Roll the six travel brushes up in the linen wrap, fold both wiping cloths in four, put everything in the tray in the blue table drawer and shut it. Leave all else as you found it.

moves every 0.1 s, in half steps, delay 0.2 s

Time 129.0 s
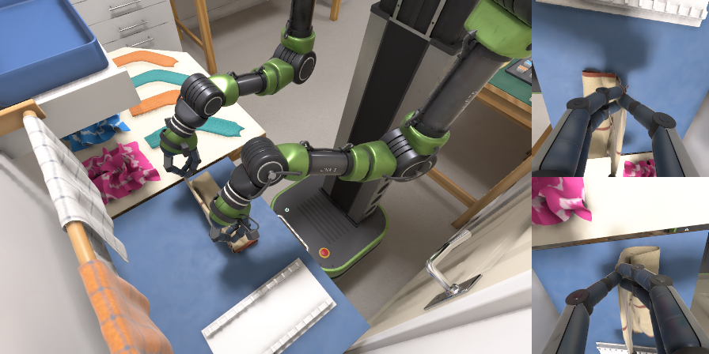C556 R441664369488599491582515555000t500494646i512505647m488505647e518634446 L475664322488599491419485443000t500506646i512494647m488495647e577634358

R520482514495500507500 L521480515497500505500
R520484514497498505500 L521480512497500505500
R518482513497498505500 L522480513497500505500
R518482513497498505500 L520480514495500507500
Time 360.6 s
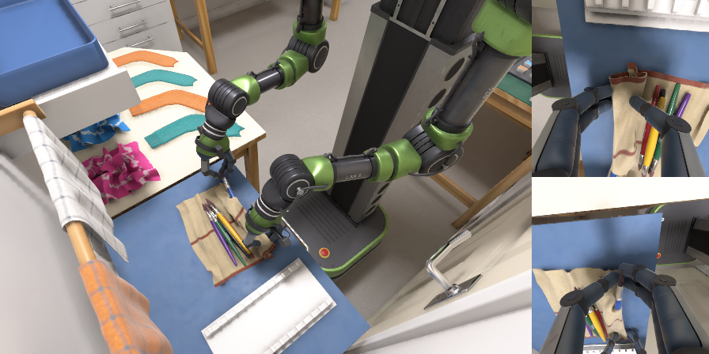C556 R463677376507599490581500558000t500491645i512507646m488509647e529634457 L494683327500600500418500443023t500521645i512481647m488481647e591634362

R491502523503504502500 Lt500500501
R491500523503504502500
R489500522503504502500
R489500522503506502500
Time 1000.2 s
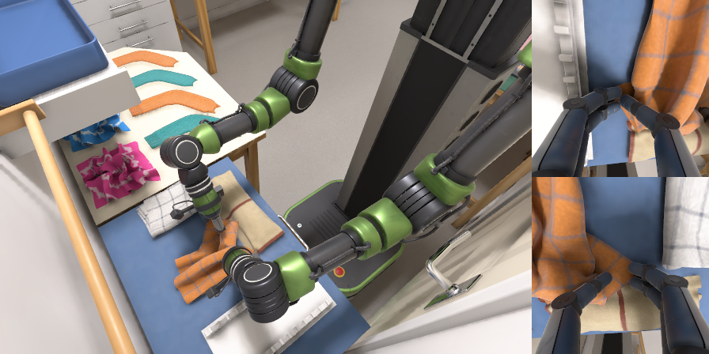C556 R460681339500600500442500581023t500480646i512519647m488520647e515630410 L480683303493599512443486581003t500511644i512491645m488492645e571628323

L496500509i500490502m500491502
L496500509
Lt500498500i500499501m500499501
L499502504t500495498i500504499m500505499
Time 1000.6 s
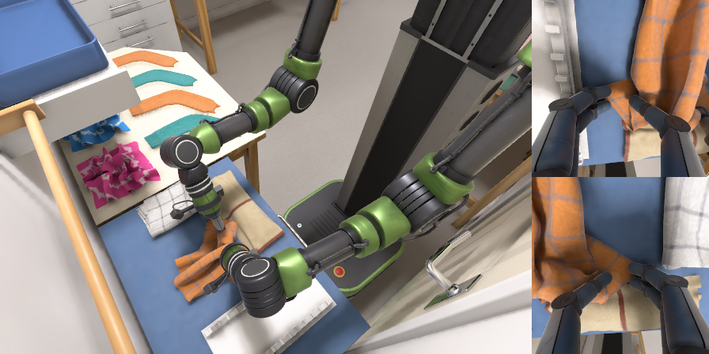C556 R460681339500600500442500581023t500480646i512519647m488520647e515630410 L479682305493599511443486581025t500520645i512479646m488479646e570628324

Lt500492497i500508498m500508498
hold
L500500503500500503500t500496499
Lt500500501i500501501
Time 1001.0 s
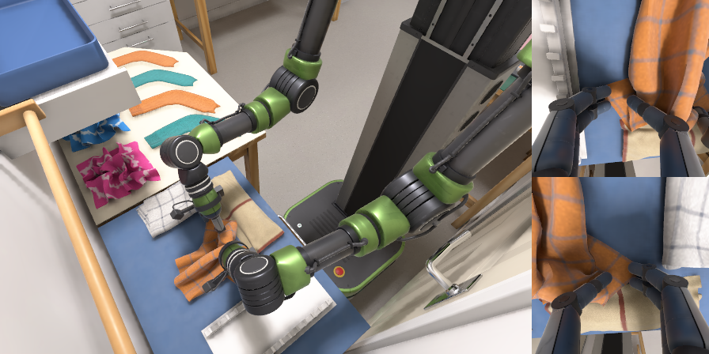C556 R460681339500600500442500581023t500480646i512519647m488520647e515630410 L479682305493599511443487581018t500516644i512481645m488482646e570628324

Lt500502502i500499501m500499501
L502498501500500500500
Lt500502501i500499501
hold
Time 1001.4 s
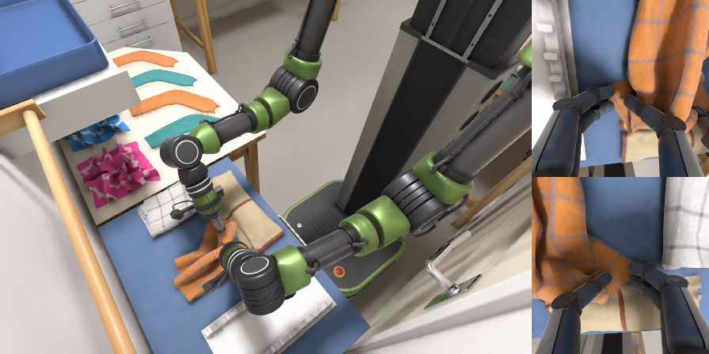C556 R460681339500600500442500581023t500480646i512519647m488520647e515630410 L479682306492599512443486581014t500515644i512484645m488484645e571628324

L502500501498500499500t500502501i500498501m500499501
R502500501 L502500501497500498500t500504501i500497501m500497501
R502504501 L500502503493500495500t500506501i500496501m500496501
R500506503 L500504503492500494500t500506501i500496501m500495501
R500508503 L499504502489500492500t500504500i500495501m500495501
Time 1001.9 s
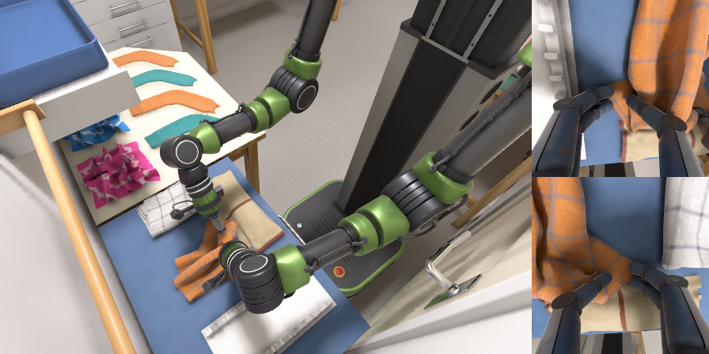C556 R460681339500600500442500581023t500480646i512519647m488520647e515630410 L478682306493599510443487581018t500517645i512483646m488483646e570628324

R500508503 L502506501487500491500i500495501m500495501
R499508502 L502506501489500492500i500495501m500495501
R499506502 L502506501492500494500i500495501m500495501
L502506501495500497500i500495501m500495501
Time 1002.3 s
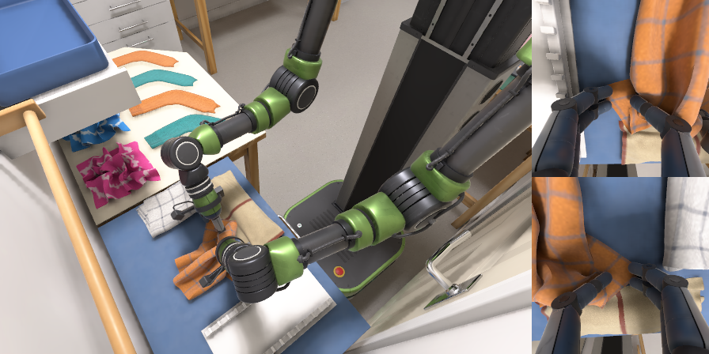C556 R460683339500600500442500581023t500480646i512519647m488520647e515630410 L478683306498600503442496582024t500522645i512481646m488481646e569628325

R502504501i500501500 Lm500495501
Li500496501
Ri500502500
hold
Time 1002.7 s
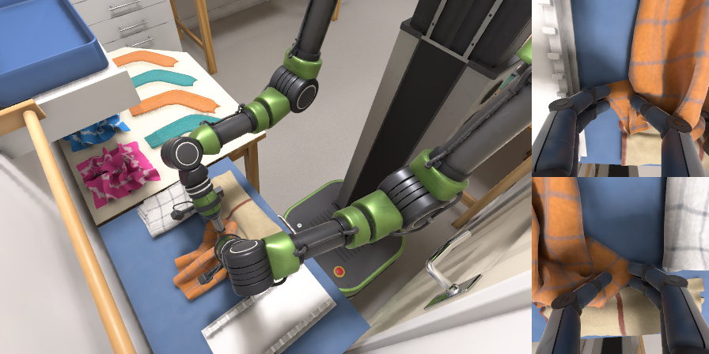C556 R460683339500600500442500581022t500480646i512519646m488519646e515630410 L478683306500600500442500582027t500522645i512478646m488478646e568627325

Rt500501499i500501500m500499500 Lt500501501
Rt500505500i500496500m500495500 Lt500496501i500503501m500503501
Li500504500
Rt500504500 Lt500495500i500504500m500504500
Rt500505500i500496500m500496500 Lt500494500i500505500m500505500
Rt500505500i500496500m500496500 Lt500494500m500505500
Rt500505500m500496500 Lt500495500i500504500m500504500
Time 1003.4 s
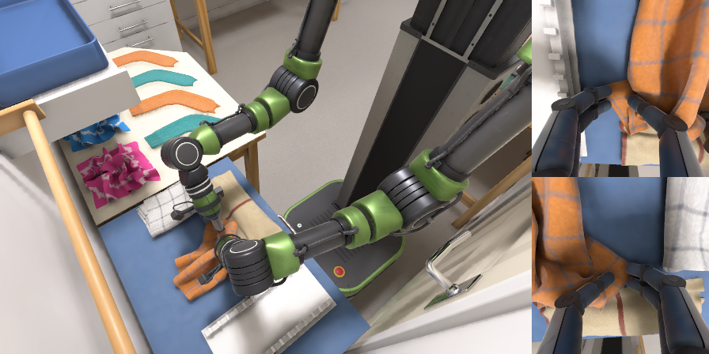C556 R460683339500600500442500581014t500484645i512515646m488515646e515630410 L478683306500600500442500582020t500518646i512481646m488481647e568627325

Rt500505500i500496501m500496501 Lt500494500i500504500m500505500
Rt500505500i500496501m500496501 Lt500494500i500504500m500505500
Rt500505500i500496500m500496500 Lt500494500i500504500
Rt500505500i500495500m500495500 Lt500494500i500504501m500505500
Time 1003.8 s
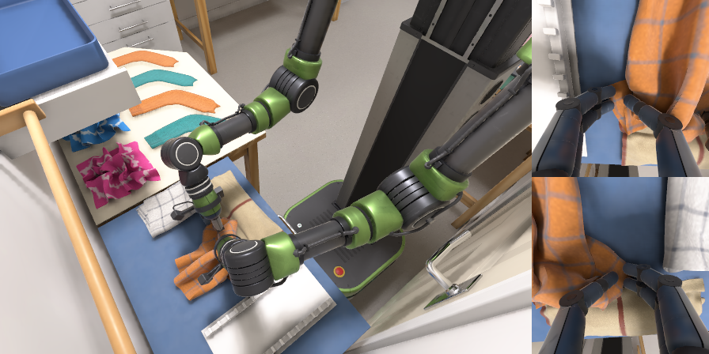C556 R460683339500600500442500581005t500489645i512511646m488510646e515630410 L478683306500600500442500582010t500512646i512486646m488485647e568627325

Rt500506500i500495500m500495500 Lt500494499i500504500m500505500
Rt500502499m500494499 Lt500494499i500505500m500504500
Rt500506497i500496498m500496498 Li500505500m500505500
Rt500511495i500491496m500491496 Lt500496500i500505500m500501500
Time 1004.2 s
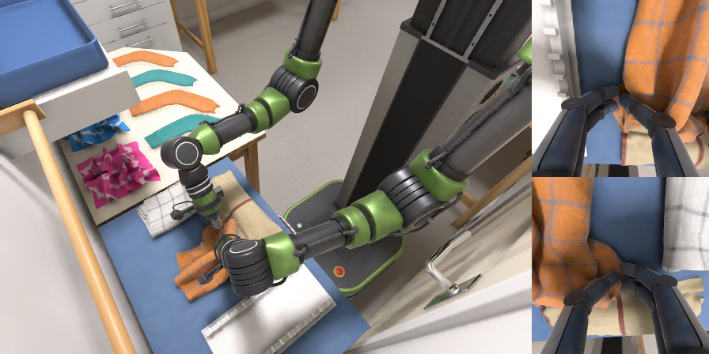C556 R460683339500600500442500581000t500492647i512509648m488508648e515630410 L478683306500600500442500582000t500506646i512490647m488490647e568627325

Rt500517493i500488495m500488495 Lt500499500i500505500
Rt500518492i500487495m500487495 Li500506499
Lt500495498i500503499m500504499
Lt500490495i500506496m500507497
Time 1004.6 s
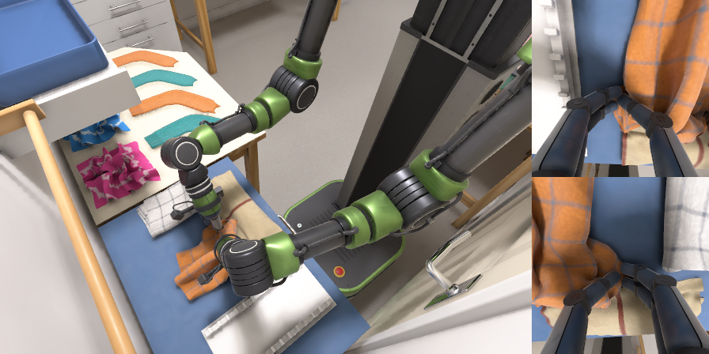C556 R460683339500600500442500581000t500491647i512509647m488508647e515630410 L478683306500600500442500582000t500504646i512494647m488490647e568627325

Lt500486493i500509495m500511496
Lt500485492i500510495m500512495
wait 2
Lt500488494
hold
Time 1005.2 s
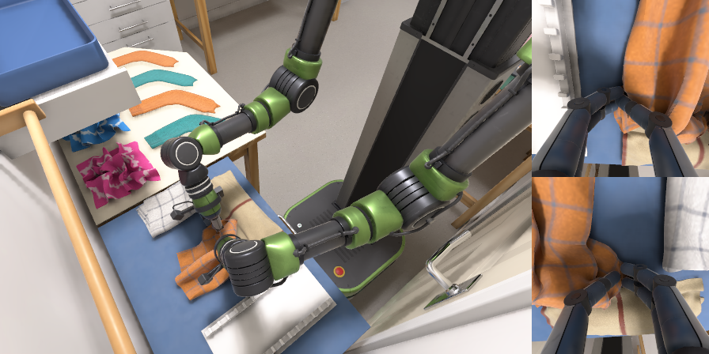C556 R460683339500600500442500581000t500492647i512509647m488508647e515630410 L478683306500600500442500582000t500501645i512496646m488490647e568627325

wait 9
R502498501 L502498501
R500490500 L502492501
R500482500 L500484500t500489494
R498476499m500486494 L500478500
R500476500 L501476498
R500476500 L501476498
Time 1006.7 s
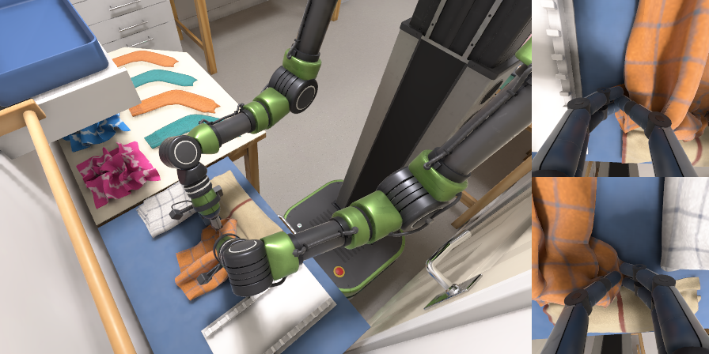C556 R460681339500600500442500581000t500492647i512508647m488509648e515630410 L478681306500600500442500582000t500500644i512496646m488494646e568627325

R500478500 L500478500
R498478499 L498476499
R498478499 L498476499
R498478499 L498478499
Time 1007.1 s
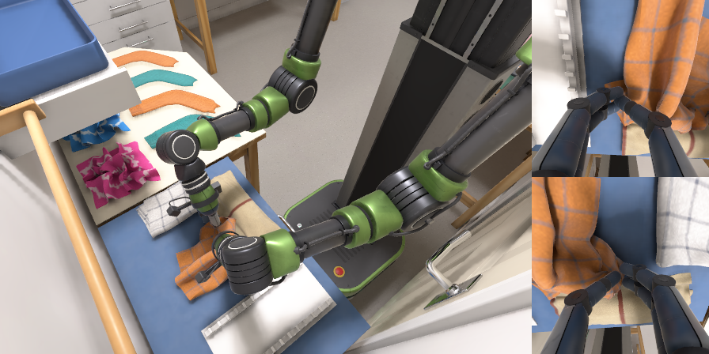C556 R459677339500600500442500581000t500492647i512508647m488509648e514630410 L478677305500600500442500582000t500500644i512496646m488494646e568627325

R500484500 L500486500
Lt500498498i500505498m500503499
hold
L502498501i500506498m500504499
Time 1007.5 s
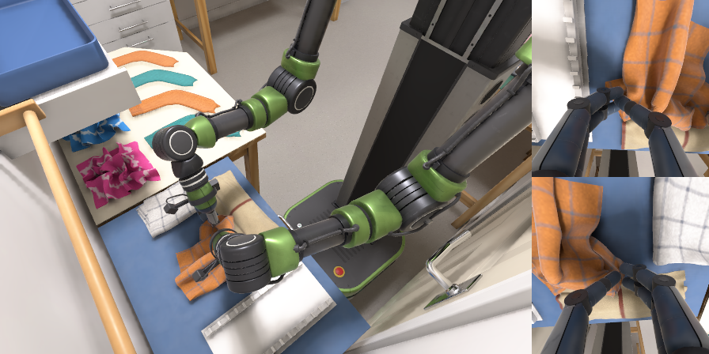C556 R459674339500600500442500581000t500492647i512508647m488509648e513629409 L477674305500600500442500582000t500500644i512496646m488494646e567627325

Lt500494497i500507497m500505498
Lt500499499i500502499m500501500
Lt500500499m500499500
Lt500501500i500501500
Lt500499500
Lm500501500
Lt500499499i500501499
Lm500501500
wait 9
L503500500
L505502496502500501500
L507508493503500502500
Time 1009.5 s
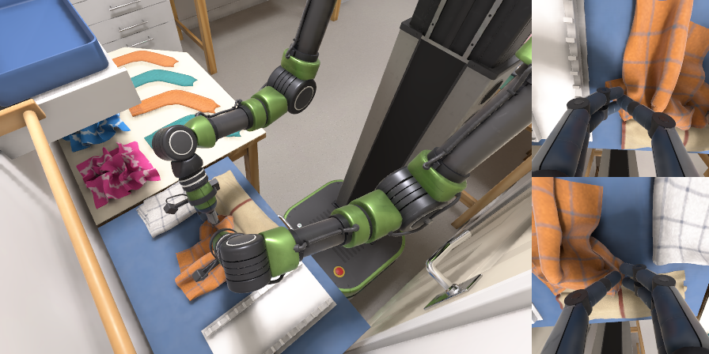C556 R459674339500600500442500581000t500492647i512507647m488509648e513629409 L477674305500600500442500582000t500504644i512496646m488494646e567627325

L511510491507500505500
L514514488507500505500
L516514487508500506500
L514516490508500506500
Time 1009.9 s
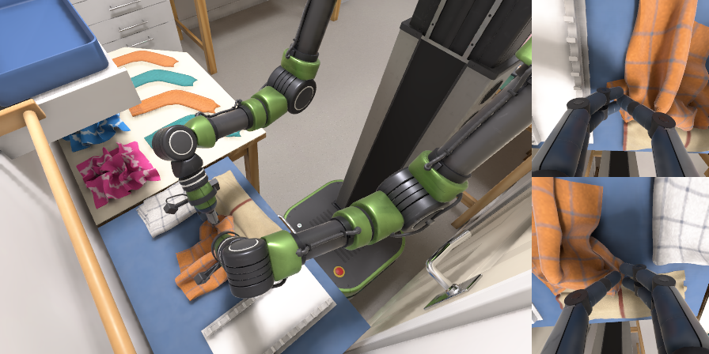C556 R459674339500600500442500581000t500492647i512507647m488509648e513629409 L478675304499600502442497582000t500504644i512496646m488494646e568627324

L510518492508498506500
L505520496508500506500
L502522501508500506500
L498520506
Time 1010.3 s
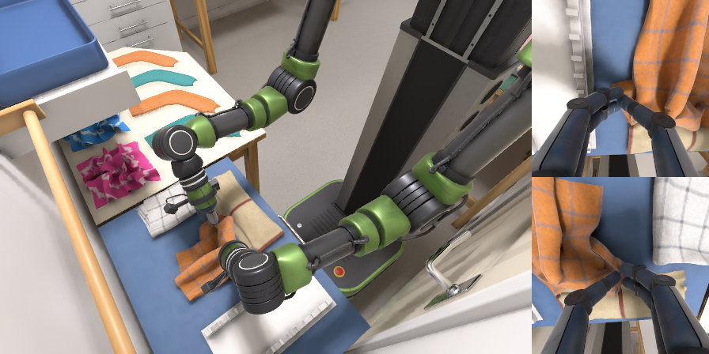C556 R459674339500600500442500581000t500492647i512507647m488509648e513629409 L480678302495600507442491581000t500504644i512496646m488494646e570628324

L497518508503500502500
L496512509
L497506508t500493499i500504499m500502499
L498502506t500489496i500507497m500505497
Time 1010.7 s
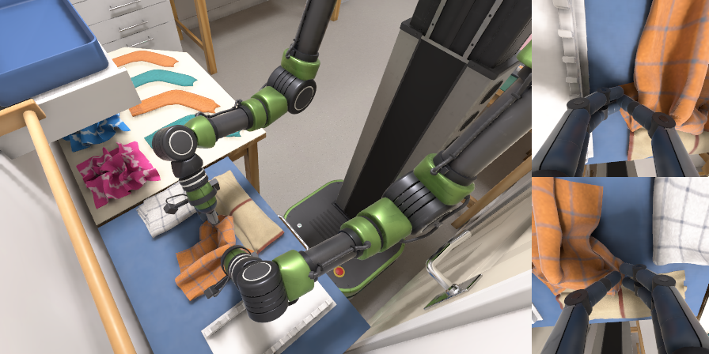C556 R459674339500600500442500581000t500492647i512507647m488509648e513629409 L480682303493599511443487581000t500504644i512496646m488494646e571628323

Lt500486494i500509496m500507496
hold
Lm500507497
hold
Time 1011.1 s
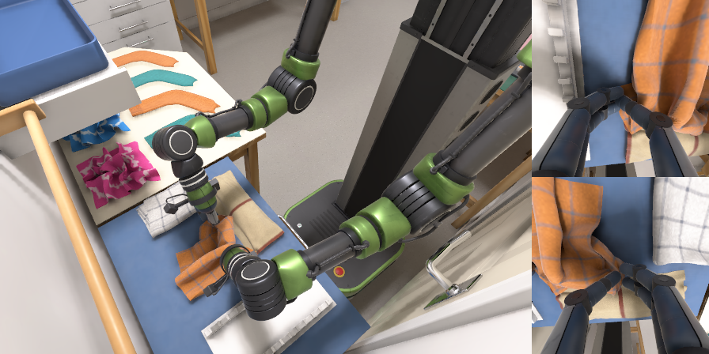C556 R459674339500600500442500581000t500492647i512507647m488509648e513629409 L479683304492599511443486581000t500500644i512496646m488494645e570628323

hold
Lt500495496i500505497m500503498
Lt500510500i500492500m500492500
L500500503t500519501i500481501m500484501
L498500506t500523502i500483501m500483502
L497498508t500520502i500478502m500481502
L497500508i500481501m500484502
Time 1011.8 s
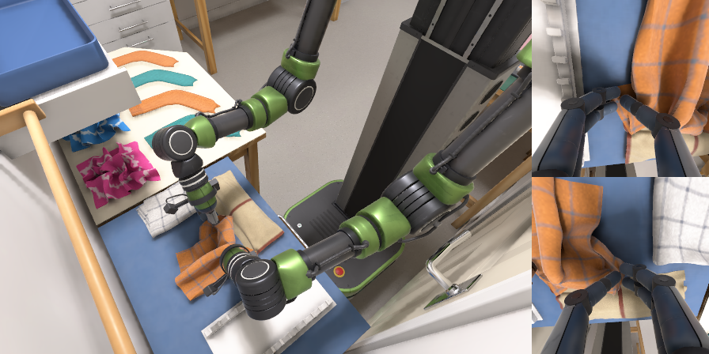C556 R459674339500600500442500581000t500492647i512507647m488509648e513629409 L479683304492599512443486581008t500512644i512488645m488487645e570628323

L497502508i500483501m500485501
Rt500516492 L497504508t500502500i500487501m500489501
L499504509m500491501
L499504509i500491501m500492501
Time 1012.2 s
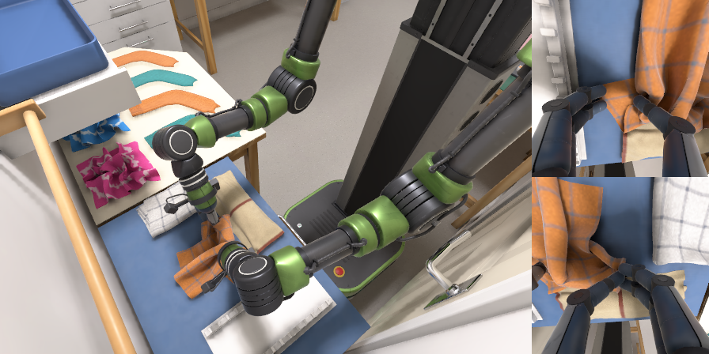C556 R459674339500600500442500581000t500498644i512506647m488504646e513629409 L478682305492599511443486581038t500527646i512471646m488473646e570628324

Rt500510495 L499504509502500501500t500495498i500501500m500501500
L496504509t500490497i500507499m500508499
L498504510t500486496i500512499m500513499
Rt500505498i500495498m500495498 L496502509t500490497i500510499m500510499
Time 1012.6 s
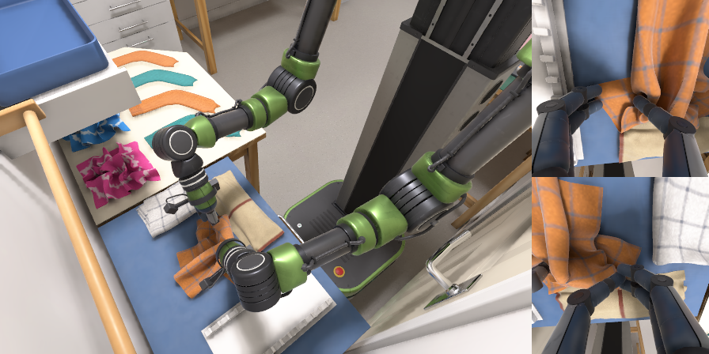C556 R459674339500600500442500581000t500498644i512504646m488504646e513629409 L477682306492599511443487581040t500525645i512468646m488469646e569628324

Lt500494499i500507500
Rt500504498i500496498 Lt500499501i500503500
Rt500500499i500499499m500498499 Lt500502502i500500501m500500501
Rt500498500i500501500m500500499 Lt500503502
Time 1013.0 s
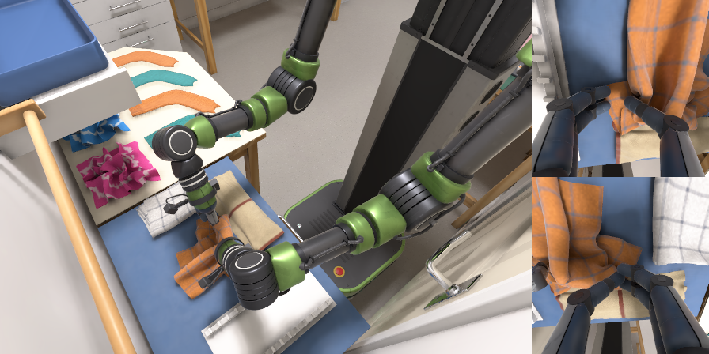C556 R459674339500600500442500581000t500498645i512504646m488504646e513629409 L476682308492599512443486581017t500514642i512479645m488480645e569628324

Rt500499500i500500499 Lm500499501
Rt500501499i500498499m500499499 Lt500502501i500499501
Rt500502499
Rm500498500 Lt500502501i500498501m500499501
Rt500502500 L502500501498500499500
L502502501497500498500
L502504501493500495500
L502504501490500493500
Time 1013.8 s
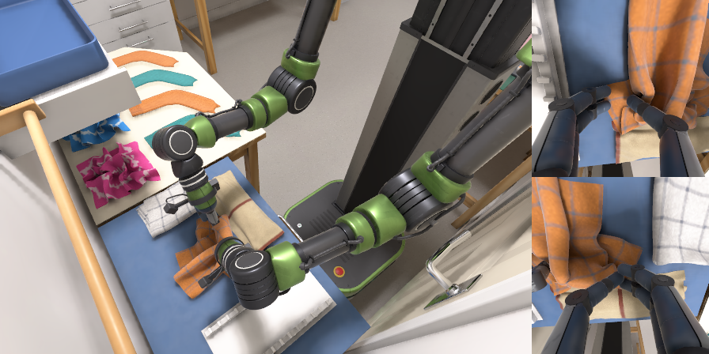C556 R459674339500600500442500581000t500496644i512505646m488504646e513629409 L476682308492599511443486581022t500518645i512479646m488480646e569628324

L502506501489500492500
L500506500489500492500
L500508500489500492500
L502508501492500494500
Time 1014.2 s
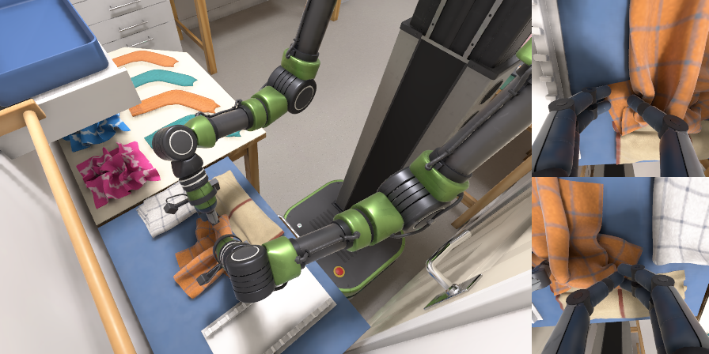C556 R459674339500600500442500581000t500496645i512505646m488505647e513629409 L476683308496600506442492581022t500518645i512479646m488480646e568627325

L502506501495500497500
L503506500
hold
hold
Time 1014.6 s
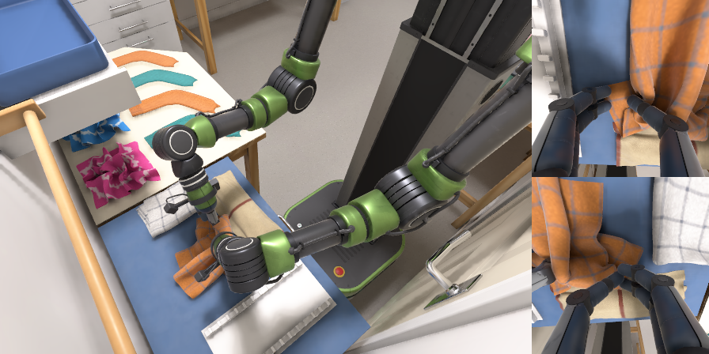C556 R459674339500600500442500581000t500496645i512505646m488505647e513629409 L476683308500600501442499582021t500518645i512479646m488481646e567627325

Lt500499500i500499501
Lt500495499i500502500m500501500
Lt500491497i500505499m500505499
Lt500488496i500508498m500508498
hold
Lt500494498i500506499m500506499
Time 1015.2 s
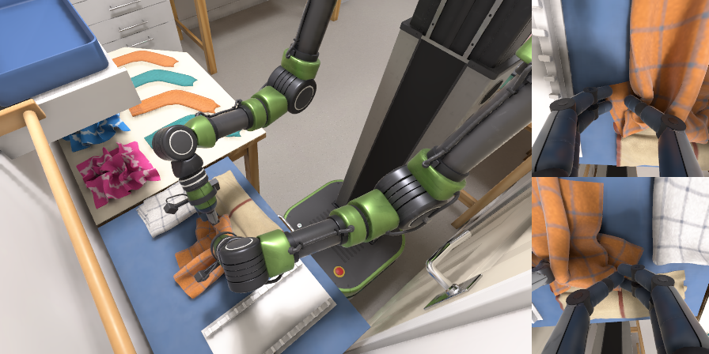C556 R459674339500600500442500581000t500496645i512505646m488505647e513629409 L476683307500600500442500582013t500512643i512482645m488483645e567627325

Lt500496499i500505500m500505500
Lt500496499i500504500m500504500
Li500504500
Lt500495499i500504499m500504499
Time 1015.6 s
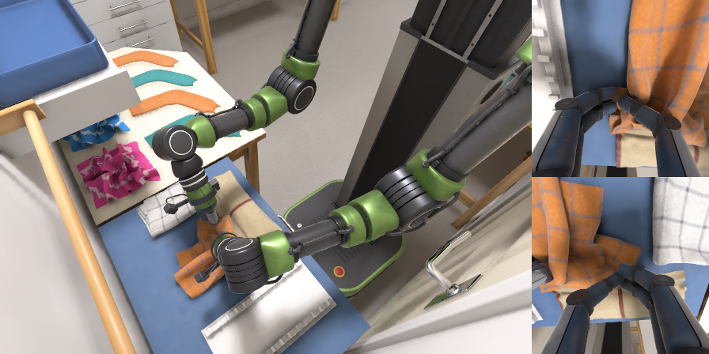C556 R459674339500600500442500581000t500496645i512505646m488505647e513629409 L476683307500600501442500582000t500505642i512488644m488490644e567627325

hold
Li500505499
Lt500495498m500505499
hold
Lt500494498
Li500505499
hold
Li500506498m500506498
Lt500493497
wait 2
L503496500
L504488498
L504482498
L505478496i500506498
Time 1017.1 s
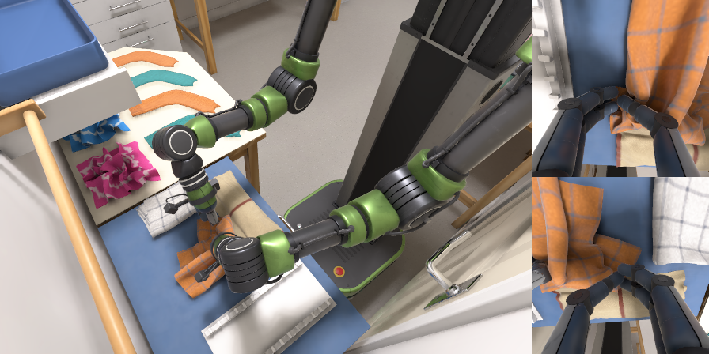C556 R459674339500600500442500581000t500496645i512505646m488505647e513629409 L476683307500600501442500582000t500505643i512489645m488490645e567627325

L505476496
L505476496
L504476498
L504476498
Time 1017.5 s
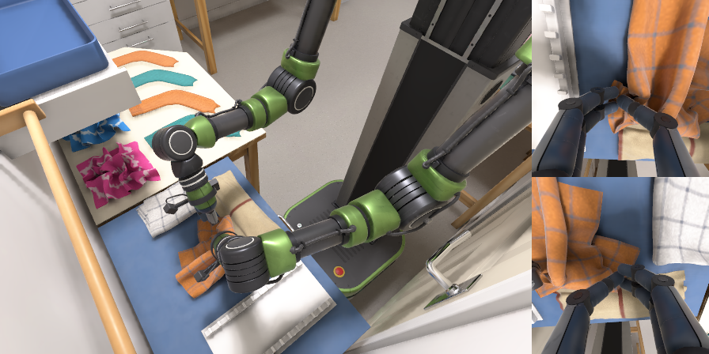C556 R459674339500600500442500581000t500496645i512505646m488505647e513629409 L477680307500600501442499582000t500504642i512490645m488491645e567627325

L504476498
L504478498
L503486500
L503492500
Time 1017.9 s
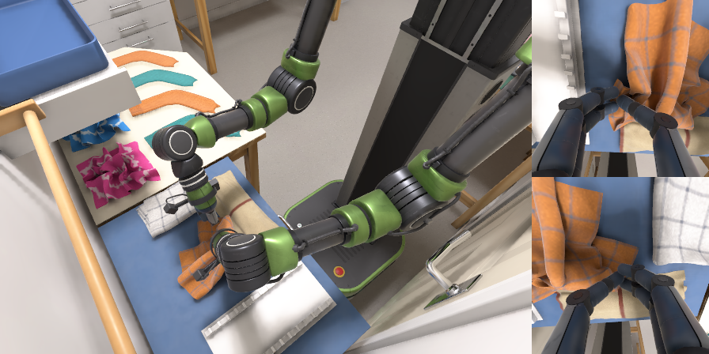C556 R459674339500600500442500581000t500496645i512505646m488505647e513629409 L477676306500600501442499581000t500504642i512490645m488491645e567627325

hold
hold
hold
hold
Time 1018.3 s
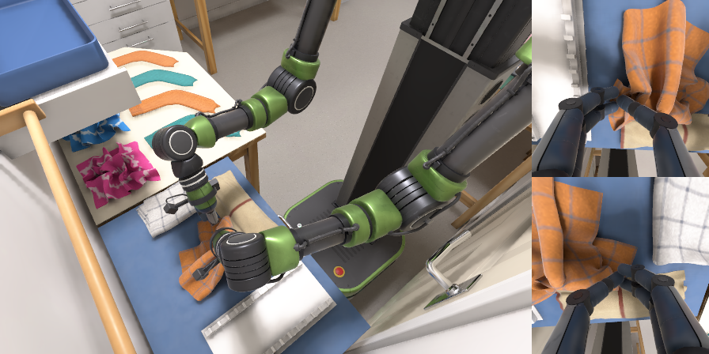C556 R459674339500600500442500581000t500496645i512505646m488505647e513629409 L477674306500600501442499582000t500504642i512490645m488491645e567627325

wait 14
R500500500498504499500
R497504500497508498500t500499500i500500499m500500499
R494508501494514498500t500494500i500505500m500505500
R492510501492518497500t500489500i500509500m500509500
R488512499491524496500t500489501i500509501m500509501
R486514500489526495500
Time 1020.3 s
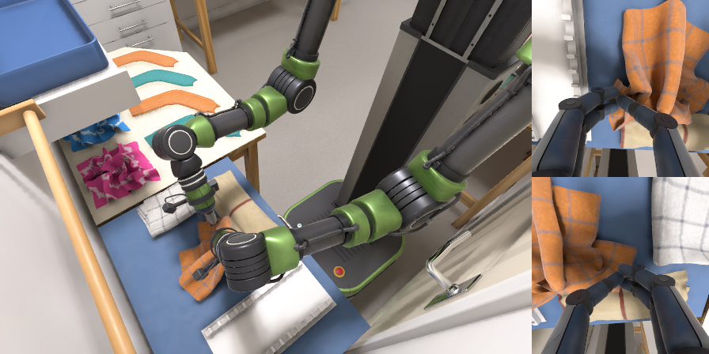C556 R458674339501600499445502584000t500495645i512506646m488505646e514629410 L477674306500600501442499582000t500504642i512490645m488491645e567627325

R486514500489526495500m500503500
R488514499491524496500
R490516500491522496500
R493520500492518497500
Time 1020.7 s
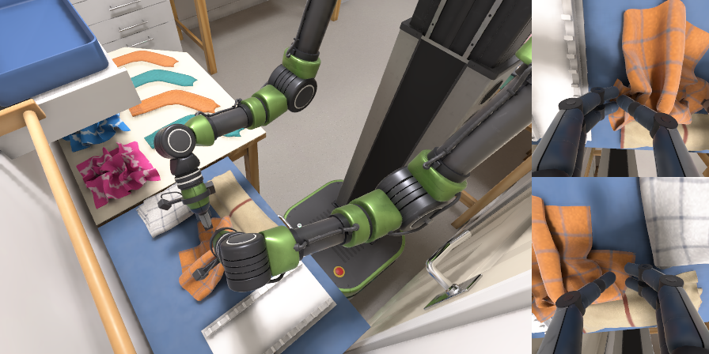C556 R456677338504600492459509591012t500485646i512514647m488514647e514630412 L477674306500600501442499582000t500504642i512490645m488491645e567627325

R494520501496512499500
R500518500
R500514500
R503512500
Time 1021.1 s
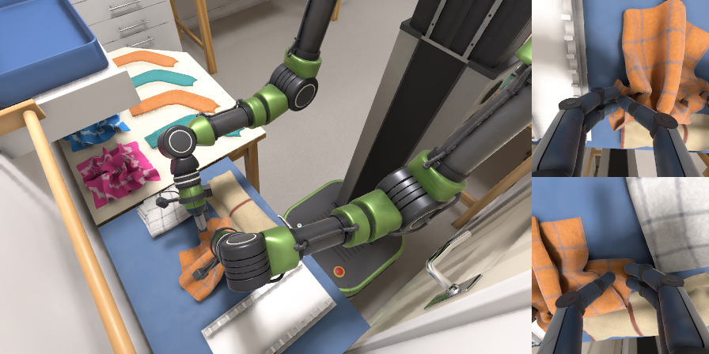C556 R454681338505599487470514595013t500484646i512515647m488514646e515631414 L477674306500600501442499582000t500504642i512490645m488491645e567627325

hold
hold
Rt500498500i500502500m500503500
R503502500t500490500i500512500m500512500
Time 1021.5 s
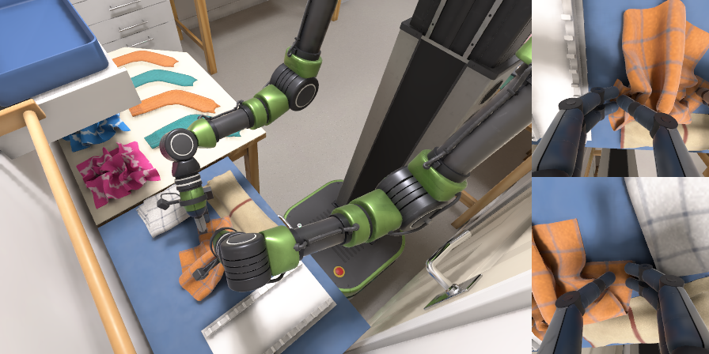C556 R454683338504599487471514595013t500484646i512514646m488514646e516631414 L477674306500600501442499582000t500504642i512490645m488491645e567627325

R502500497t500488500i500516500m500517500
R503500495i500517501m500517501
R505500493i500514501m500514501
R505502493i500511501m500510501
R505502493i500508501
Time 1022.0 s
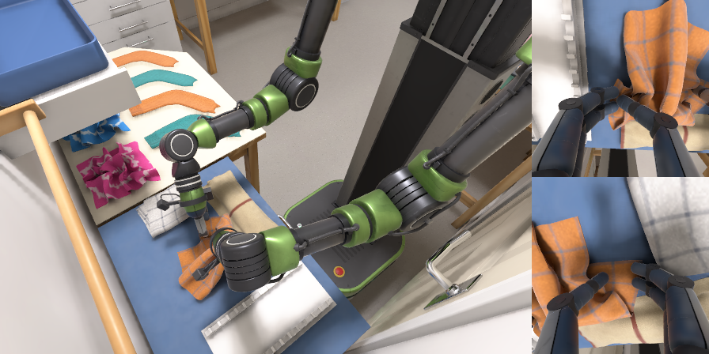C556 R454682337504599487471514595036t500473646i512526646m488526646e515630413 L477674306500600501442499582000t500504642i512490645m488491645e567627325

R505502496t500504499i500500501m500501501
R504502498t500509498i500493500m500494500
Rt500513496i500488498m500489498
Rt500511496i500489498m500489498
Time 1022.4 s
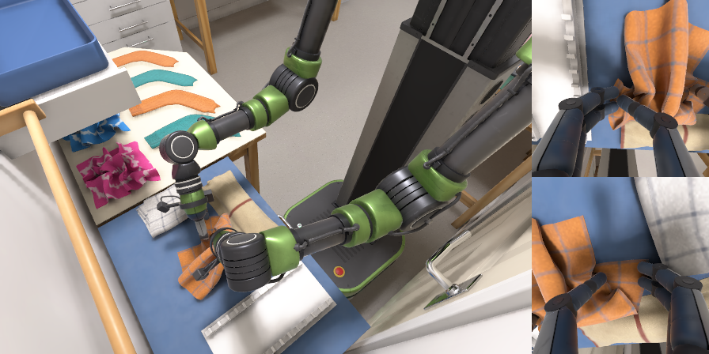C556 R454682336504599487471513595042t500473645i512532646m488532646e515630413 L477674306500600501442499582000t500504642i512490645m488491645e567627325

Rt500506498i500493499m500493499
Rt500501501i500498501m500497501
Rt500498502i500501501m500500501
Rt500497502m500501501
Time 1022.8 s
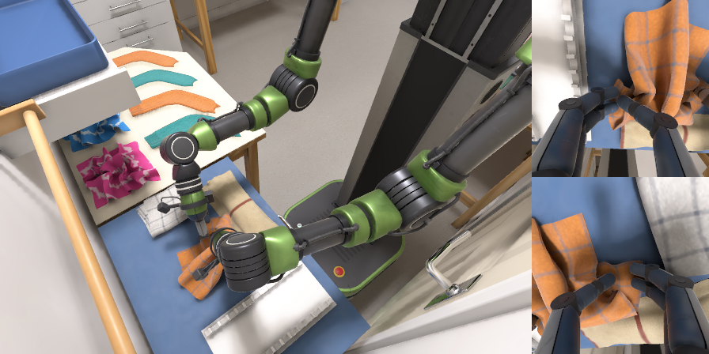C556 R454683335504599487471513595018t500485642i512520644m488521644e515630413 L477674306500600501442499582000t500504642i512490645m488491645e567627325

Ri500501501m500501501
Rt500498501
Ri500501501m500501501
Rt500499501
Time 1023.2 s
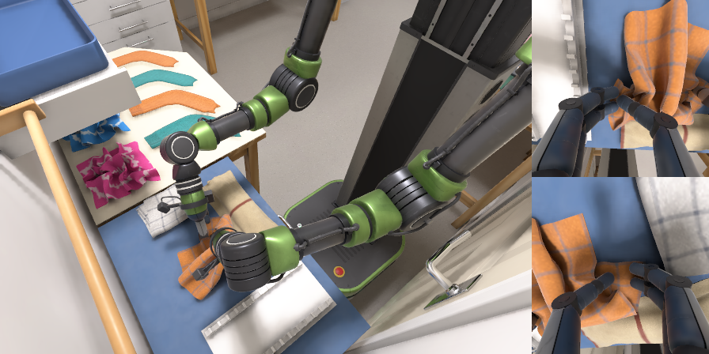C556 R454683335504599487471514595021t500482644i512520646m488521646e515630413 L477674306500600501442499582000t500504642i512490645m488491645e567627325

Rt500499501
R503502500502500501500
R503502500506500502500
R503504500510500502500
R503506500514500505500
R504506498515500506500
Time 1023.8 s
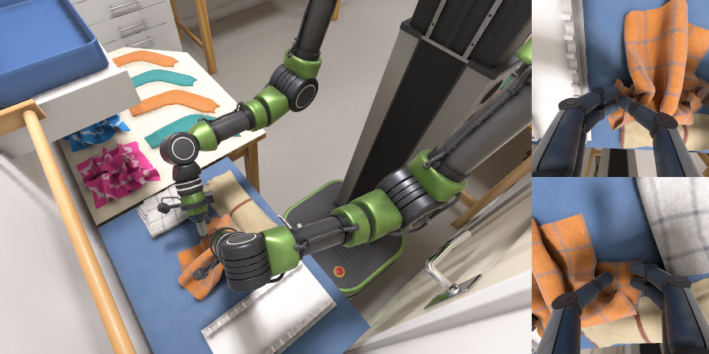C556 R454683335503599489471511595022t500481645i512521646m488521646e515630412 L477674306500600501442499582000t500504642i512490645m488491645e567627325

R504506498514500505500
R504506498510500502500
R503506500
hold
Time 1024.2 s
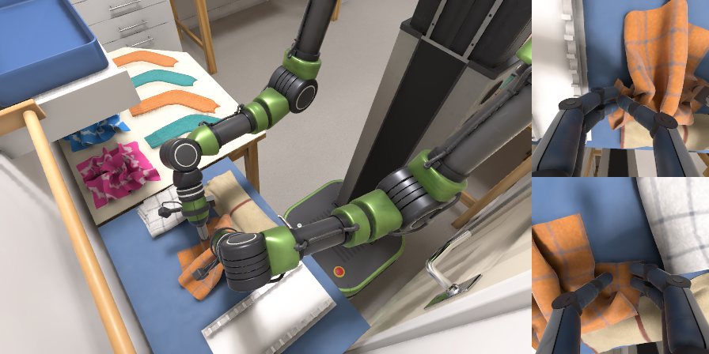C556 R454683335500600498471502596022t500481645i512520646m488520646e514630410 L477674306500600501442499582000t500504642i512490645m488491645e567627325

hold
Rt500502499i500500501m500500501
Rt500506498i500497499m500497499
Rt500510496i500493498m500494498
Rt500511496i500492498m500492498
Ri500493499
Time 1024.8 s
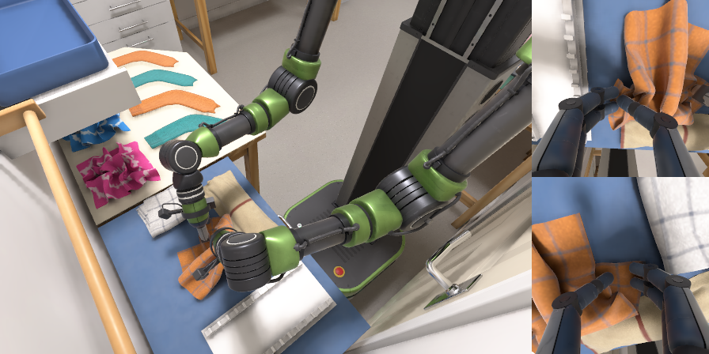C556 R454683335500600500471500596020t500483644i512520646m488520646e514629409 L477674306500600501442499582000t500504642i512490645m488491645e567627325

Rt500505499m500495500
Rt500503500i500496500m500496500
Rt500503500m500496500
Rt500504499i500496499m500496499
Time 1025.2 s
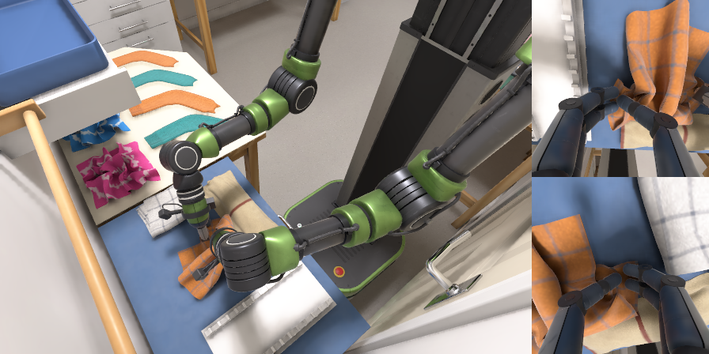C556 R455684335500600500471500596002t500494641i512512644m488513644e514629409 L477674306500600501442499582000t500504642i512490645m488491645e567627325

Rm500496499
Rt500504499i500497499m500495499
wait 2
Rt500504499i500497500
Rm500495499
Ri500496499
Rt500505498m500494498
hold
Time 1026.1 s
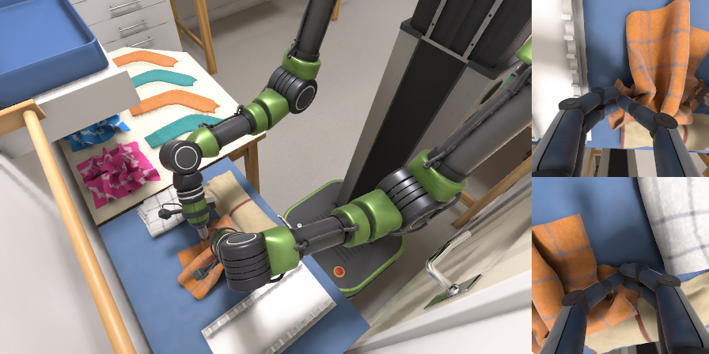C556 R455683335500600500471500596000t500496642i512508644m488511645e514629409 L477674306500600501442499582000t500504642i512490645m488491645e567627325

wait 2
R502500501
R502494501
R500486503
R502480504t500505498i500496498 L502496501
R501474506502500501500i500496499m500495499
R499470504 L502494501
